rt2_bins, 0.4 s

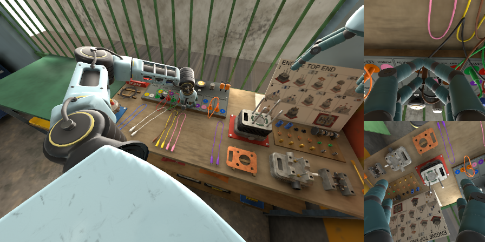R 547 -25 1228, 0 0 -100, 0 100 0, 112, tips 19 -66 131, 19 66 131, -19 66 131, -19 -66 131. L 506 361 885, 30 13 -94, -43 90 -1, 0, tips 19 5 131, 19 -8 130, -19 -10 131, -19 9 131. Base. Head 43 54. Camera 107 52 1400, 43 40 -81, 68 -74 0

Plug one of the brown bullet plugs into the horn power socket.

0 128 128 128 128 128 128 0 128 128 128 128 128 128 128 128 128 128 128 128 137 101 128 128 128 128 255 128 126 127 128 130 128 128 130 127 128 126 127 128 128 128 128 128
